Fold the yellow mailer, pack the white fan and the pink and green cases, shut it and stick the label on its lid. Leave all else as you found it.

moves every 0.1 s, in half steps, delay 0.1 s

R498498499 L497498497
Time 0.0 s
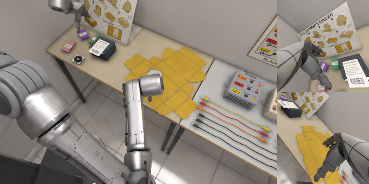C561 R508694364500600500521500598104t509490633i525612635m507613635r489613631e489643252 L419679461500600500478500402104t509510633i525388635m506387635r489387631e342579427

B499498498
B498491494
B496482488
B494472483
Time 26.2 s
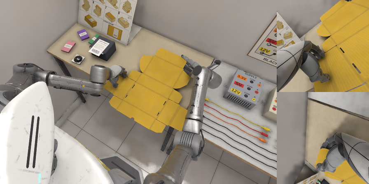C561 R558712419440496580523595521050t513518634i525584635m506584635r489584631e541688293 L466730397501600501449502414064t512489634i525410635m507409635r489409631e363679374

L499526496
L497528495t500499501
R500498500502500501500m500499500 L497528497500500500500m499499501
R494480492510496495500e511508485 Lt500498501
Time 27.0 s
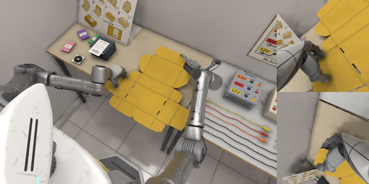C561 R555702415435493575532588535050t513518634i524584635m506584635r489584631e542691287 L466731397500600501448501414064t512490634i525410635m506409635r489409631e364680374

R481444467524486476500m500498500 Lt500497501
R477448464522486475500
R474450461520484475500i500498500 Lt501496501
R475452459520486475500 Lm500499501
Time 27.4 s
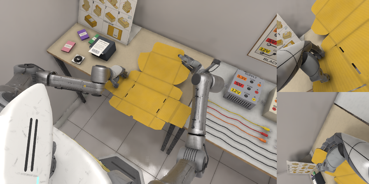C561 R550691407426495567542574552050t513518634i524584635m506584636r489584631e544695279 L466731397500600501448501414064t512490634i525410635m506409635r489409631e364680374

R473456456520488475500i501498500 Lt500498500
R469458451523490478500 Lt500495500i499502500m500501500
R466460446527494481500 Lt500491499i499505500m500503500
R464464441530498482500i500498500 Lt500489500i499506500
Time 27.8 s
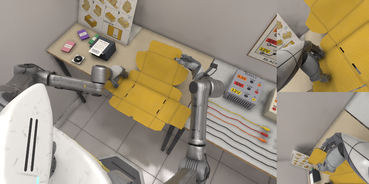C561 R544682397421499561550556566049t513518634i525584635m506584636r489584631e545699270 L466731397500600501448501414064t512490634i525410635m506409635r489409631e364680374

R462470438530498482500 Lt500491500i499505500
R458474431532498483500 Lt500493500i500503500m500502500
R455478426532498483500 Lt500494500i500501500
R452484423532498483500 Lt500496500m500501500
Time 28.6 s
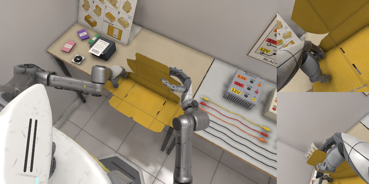C561 R525674365420494559559506580048t513518634i525583635m507583635r489585631e532713239 L466731397501600501449501414064t512490633i525411635m507409635r489409631e364680374

R447526413532498485500m499500500 Lt500498501m500500501
R453530427527498485500m499501501
R463530443522498488500
R470534453517498491500e567452439
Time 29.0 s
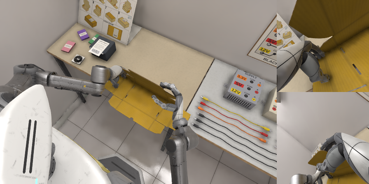C561 R515679348419492558558480579049t513518634i525583635m506583635r489585631e530712217 L466731397500600501449501414064t512490634i525411635m507409635r489409631e364680374

R471542451516498490500r500498500e471500451
R463550443521498485500e369542465
R457556435528496483500
R459568433530496482500
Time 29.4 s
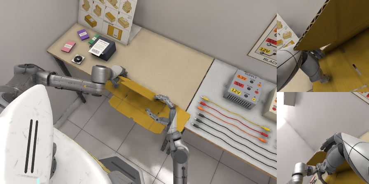C561 R508688337418491557556464575049t513518634i525583635m506584636r489585632e524711205 L466731397500600501448501414064t512490634i525411635m507410635r489409631e364680374

R469564445527498485500r500498499
R484538470
hold
hold
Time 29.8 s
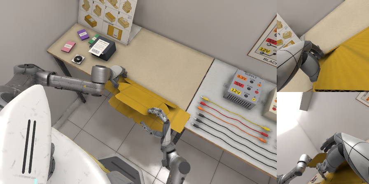C561 R502698327417489555552449568049t513518634i525583635m506584636r489584631e499715203 L466731397500600501449501414064t512490634i525411635m507409635r489409631e364680374

R499500502500498500500
R505490510495498503500
R517462532483498509500
R532438554473500515500
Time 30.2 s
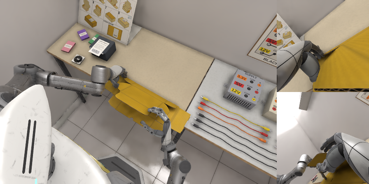C561 R503697329417489554552452571049t513518634i525583635m506584636r489583631e500715204 L466731397500600501449501414064t512490634i525411635m507409635r489409631e364680374

R539432566470502518500r499500501e670462512
R540438568470502518500e693442525
R535450557477502514500e621462536
R529456549484502512500e515508548
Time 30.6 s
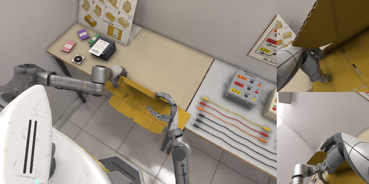C561 R511684342417492556556474579049t513518634i525583635m506584636r488584632e532708207 L466731397500600501449501414064t512490634i525411635m507410635r489409631e364680374

R529464550482502511500
R537468563477504514500r501500500
R547472579471504519500
R550478584467502519500
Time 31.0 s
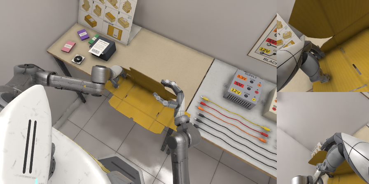C561 R518676354418492557558492581049t513518634i525583635m506584636r488584632e531712220 L466731397500600501449501414064t512490634i525411635m507409635r489409631e364680374

R550484584467502519500
R549490581468502517500
R547496579470500518500 L495524494
R539506566481492515500 L495508494
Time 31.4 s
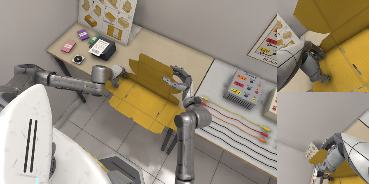C561 R529674372419494559557518580049t513518634i525583635m506584636r489584632e534712242 L466731397500600501449501414064t512490634i525411635m507410635r489409631e364680374

R532512552492486512500 L495490494502502499500t500495500i500503500m500502500r500504500
R529514542497482510500 L498480487502514499500t501485499i499510500m499506500
R528512538500480508500 L498474479501530498500t502472495i499517498m499510498
R526512537502480509500 L497478474501538498500t502468493i499518497m500512498
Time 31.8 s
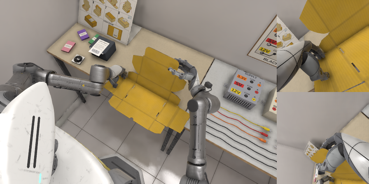C561 R535676383414489549545528585049t513518634i525583635m506584636r489584632e545705253 L466728395500600501443501418049t514480634i524417635m506413635r489412631e363679374

R528514538499482510500 L504482474501540498500t498510501i501493501m500498501e480460517
R526516539493488510500 L518488476500538500500
R524518537484496512500 L529492480498538499500
R523520536480500511500 L534494479498540499500i500496500
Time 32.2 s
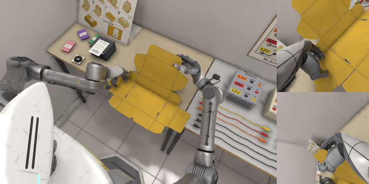C561 R541679391410483539532534588049t513518634i525583635m506584636r489584632e551698264 L468725391501600502422501437050t513481634i525415636m506414636r489412631e359672378

R522518532480500511500t500502500i500498500m500498500r500498500 L534494479500540500500
R513510519486500506500t501505500i500495500m500494500r500494500 L535494479501540498500
R505504506t501508500i500492500m500491500r500491500 L535492479499538498500
Rt502510500i500490500m500489500r500490500 L536492477498538499500
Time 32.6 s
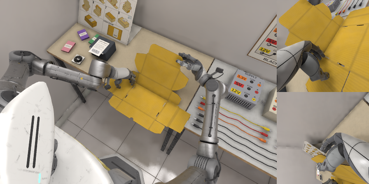C561 R545682397411482541529546584042t514521634i525580635m506580636r489580632e553693270 L476725387501600501407501462055t513485634i525413636m506413636r489412631e363667382

Rt502511500i500489500m500489500r500489500 L536494477498538499500
Rt502510500i500495500m500494500r500494500 L535496479500538500500
Rt500503500i500495500m500495500r500494500 L535498481501538498500
Rt500503500i500496500 L534502485499540498500
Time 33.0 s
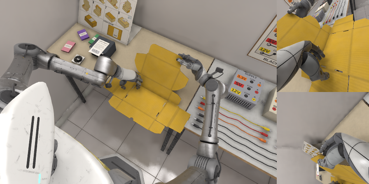C561 R545683397411482541530546583019t516534634i525569635m506568636r489569632e553693270 L483724382501600501401501489055t513485634i525413636m506413636r489412631e370662388

Rt500502499i499497499m500498499 L533506487498540499500
Rt501511497i499494498m500496498 L533508487500538500500e556458529
Rt500499500i499500500m500499500 L533508487500538500500e559458526
Rt500503499i500497500m500498500 L533508489498538499500e562460523
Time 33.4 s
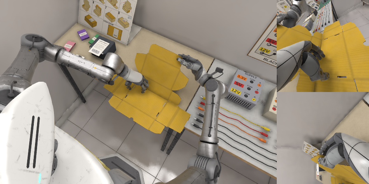C561 R545683397411483542530546583008t517540633i524564634m506564634r489566632e553693270 L491726380501600500402501519055t513485634i525413636m506413636r489412631e379655393

Rt500507498i500495499m500498499 L531510486498538499500e565462520
R499498498t500498501i501501500m500501500 L531510486500538500500
L529510488500536500500
Rt499493502i500505501 L517520493500522500500
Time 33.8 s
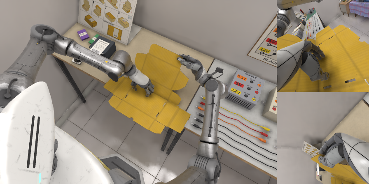C561 R545683397411482542530546583007t517540633i525563634m506564635r489566632e553693270 L498729377501600499411502545055t513485634i525413636m506413636r489412631e393647397

Ri500502501 L506530495
Rt500499500 L499524496
hold
hold
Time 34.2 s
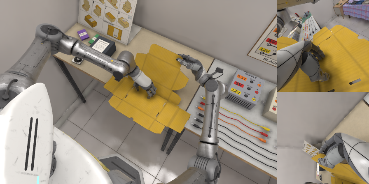C561 R544682397411483541530546584014t516535634i525566636m506565635r489566632e553693270 L500731377501600500414501551057t513487634i525414635m506414635r489412631e399646398

Lm501499500
L494520500t500497501
hold
R499500502 Lt500497501
R501502504 Lt500497500
R501502504
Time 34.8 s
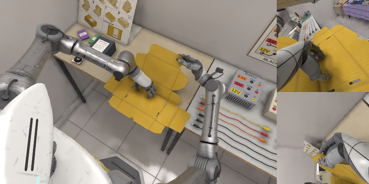C561 R545682397411482541530546584014t516535634i525566636m506565635r489566632e553693271 L500731377500600500414500551057t513486634i525413635m507413635r489412631e399646398

R501500502 Lt501496500
hold
hold
Ri500498500m500499500r500497500
Rt501504500i500494499m500496500r500494500
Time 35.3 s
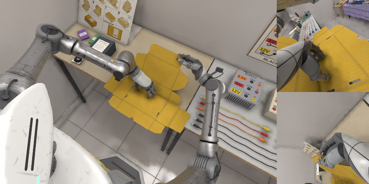C561 R545683398411482541530546584014t516535634i525566636m506565635r489566632e553693271 L500731377501600500414501551057t513486634i525413635m507413635r489412631e399646398

Ri500494499r500494499 Lm499500501
Ri500495500m500495500r500494499 Lt501495501
Rt500503500i500496500m500495500r500494500
Rt500503500i500496500m500495500r500496500
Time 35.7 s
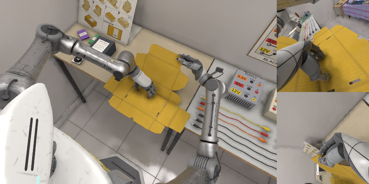C561 R545683398411482541530546584005t517539634i525560635m506560635r489558631e553693271 L500731377501600500414501551057t513486634i525413635m506413635r489412631e399646398

Rt501503500i500496500m500495500 Li500501500
Rt500506498i499497499m500499499 Lt501495500
Rt502521492i497490495m500496497r500497499
Rt504534483i496483491m499492495r500495498
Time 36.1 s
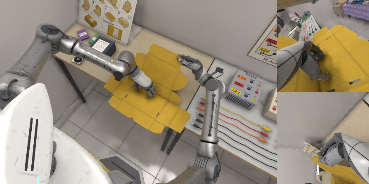C561 R545683398411482541530546584000t517540634i525557635m506557635r489556631e553693271 L500731377500600500414500551056t513486634i525413635m506413635r489412631e399646398

R498500499502500499500t505537480i496480489m499490494r500494497
R497498491512502493500t504536481i497479490m499489495 Lt501494500
R494496479523506486500t504535481
R492496472529506481500t504535481m500490495
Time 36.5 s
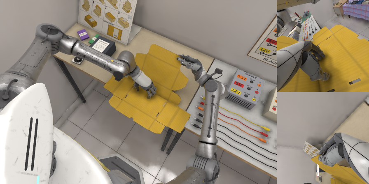C561 R544682397411483542532540586000t517543633i524557635m506556635r489554631e552694271 L500731377501600500414500551056t513486634i525413635m506413635r489412631e399646398

R492498470531506480500t504535481i496478489r500497499
R495504475530504482500t504535481i496477488
R498506480529502480500t503534481 Lm500501500
R499508483529500480500t503534481 Lt501495500
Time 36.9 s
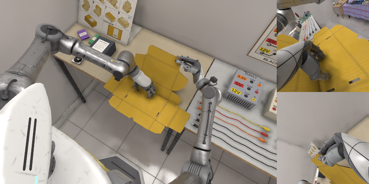C561 R542680393410486542540515590000t517543633i525558636m506556635r489554631e547699266 L499731377501600500414501551056t513485634i525414635m506412636r489412631e399646398

R499510483531498480500t504535481i495478489r500496498
R499512483531498480500t504535481 Lm500502500
R499512483531500480500t504535481
R499512483529500480500t504534481
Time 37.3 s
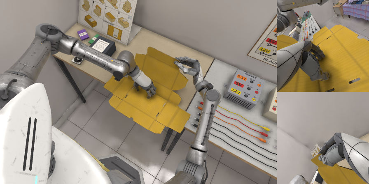C561 R540680390409491540540488591000t518544633i524559636m506557635r489554630e543702267 L499731377501600500414500551056t513485634i525414635m507412635r489412631e399646398

R499512483529498480500t504534481 Lt501496499i500499500
R499514483529498480500t504534481 Lm500503500
R501514484531498480500t504534481
R501514484531500480500t504534481e497498511 L497520497t501495500
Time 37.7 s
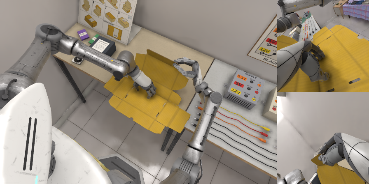C561 R538681388408496538537463585000t518544633i524558636m506557635r488555631e538704269 L500731377501600500414501551056t513485633i525414635m507412635r489412631e399646398

R499514483529500480500t504534481e508494507 Lm499503500
R501514484529498480500t504534481e507492511 Lt501495501
R500514485529498480500t504534481e509490513
R500514485529498480500t504534481e513486512
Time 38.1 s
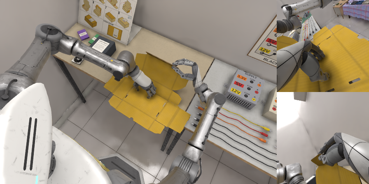C561 R537682385408502538529439574000t518544633i524558636m506557635r488555631e537703271 L500731377501600500414501551055t513485633i525414635m506414635r489412631e399646398

R500514485529498481500t504534481e512486516 Li499499500
R502514486529498481500t504534481
R502516488529498480500t504534481 Lm501501500
R502514488529498480500t504534481
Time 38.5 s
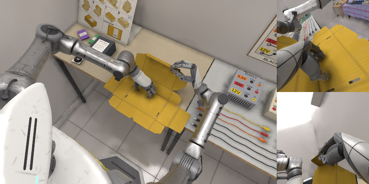C561 R536684384408507540519421558000t518544633i524558636m506557635r488555631e538701274 L500731377501600500414501551055t513485634i525413635m506414635r489412631e399646398

R502514488529498480500t504534481
R503516489529498480500t504534481 Lm500500501
R503516490529498480500t504534481
R503516490529498480500t504534481 Lm500499501
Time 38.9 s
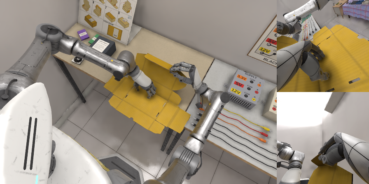C561 R535687383410512542506408539000t518544633i524558636m506557635r488555631e538699279 L500731377501600500414500551054t513484634i524413635m507415635r489412631e399646398

R503514490529498480500t504534481 Lt500497501
R504514493529498480500t504534481 Li500500501
R504514493529498480500t504534481e524470524 Lm500498501
R504512493519500487500t504534481e523478513 Li501501500
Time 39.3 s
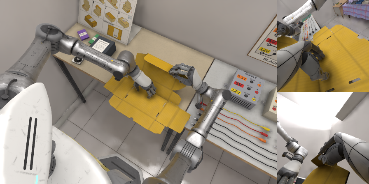C561 R535690382412515545492402518000t518544633i524558636m506557635r488554630e539695285 L500731377501600500414500551054t513484634i524413636m507415635r489412631e399646398

R506506493506500493500t504534481 Lm500498500
Rt504534481 Lm500497500
Rt504534481
Rt504534481 Lt500498500
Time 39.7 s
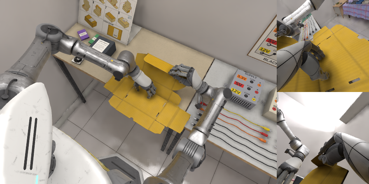C561 R534691382412516546488401512000t518544633i524558636m506557635r488554630e541693286 L500731377500600500414500551054t513484634i525413636m507414635r489412631e399646398

R507498496488498507500t504534481
R507492498476498516500t504534481
R509490498471500519500t504534481 Lt500499500
R509490498469500520500t504534481
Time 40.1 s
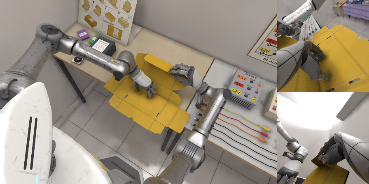C561 R535689382411514543495403522000t518544633i524558636m506557635r488554630e541694284 L500731377500600500414500551055t513484634i525413635m507413635r489412631e399646398

R509490498469500520500t504534481
R509490498468500522500t504534481i496478489
R508492500468500522500t504535481
R508492500469500520500t504535481 Lt500499500
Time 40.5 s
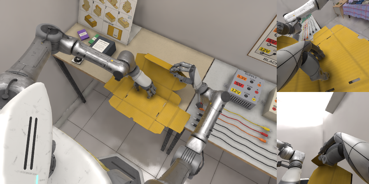C561 R535687383409511540509410543000t518544633i525558635m506557635r488555631e540698279 L500731377501600500414500551055t513484634i525413635m507414635r489412631e399646398

R510494501469500520500t504535481
R511494503468500522500t504535481i495479490 Lt500499500m499497500
R511494503468500522500t504535481
R510494503468500522500t504535481e516504474 Li499500500
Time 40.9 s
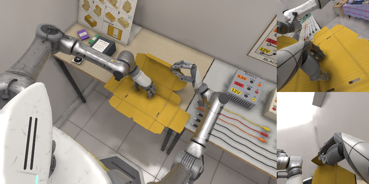C561 R536684384408506539521424561000t517544633i525557635m506557635r488556631e540701275 L500731377501600500414501551055t513485634i525413635m506413635r489412631e399646398

R510494503468500522500t504535481 Lm500499501
R511496503468500522500t504535481
R511498503468500522500t504535481 Lt500499501m501500501
R511498503469500520500t503529486i497484492m499491496r500495498
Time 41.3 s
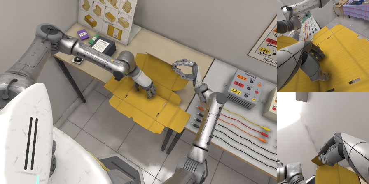C561 R537682386407501538531443576000t517544633i525557635m506557635r488556631e542701269 L500731377501600500414501551056t513485634i524414635m506412635r489412631e399646398

R510500503479500513500t501512496i499494498m500496499r500498499 Lm501501501
Rt500500499i500501500m501500500r500499500 Li501500500
R505504497497498503500t500500499m500500499r500500499
R503502497t500500499i500501500m500500499r500500499 Lm501501500
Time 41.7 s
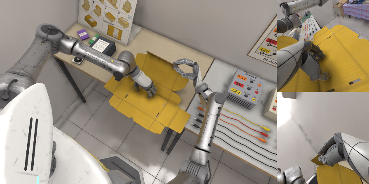C561 R538682387408498538535454582001t517541634i525558636m507559636r488558632e545701267 L500731377501600500414501551056t513486634i525414635m506412636r489412631e399646398

Ri500501500m500500499r500500499
Rt500499500i499503500m500502500r500501500
Rt499494500i499507499m500507499r500506500
Rt498490501i500509500m500511500r501511500 Lt500498500
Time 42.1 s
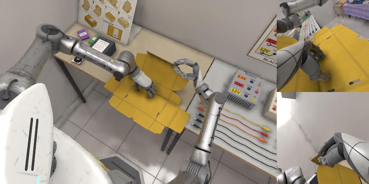C561 R539682386407498537534455582004t517540633i525561636m507561635r488560631e545701267 L500731377501600500414500551056t513486634i525414635m507413635r489412631e399646398

Rt499492501i500508500m500508500r501510500
Rr500505500
Ri500502500r500501500 Lt500497500
R502500499 Li499500500
R529500488
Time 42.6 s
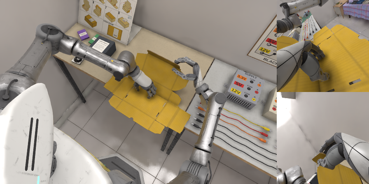C561 R539682386407498537534455582022t515531634i524570635m507570635r489570631e545701266 L500731377501600500414501551056t513486634i525413635m507413635r489412631e399646398

R560500474 Lm500501500
R579502467 Lm500502501
R581502468
R579502467
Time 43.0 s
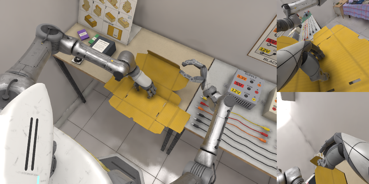C561 R549682382407498538534455582023t515531634i525570635m507570635r489570631e549699265 L500731377501600500414501551056t513486634i524414635m507413635r489412631e399646398

R574500470e536472498 Lt501496501
R548500481 Li501499500
R519500493 Li501500500
Lt501495500m500501500
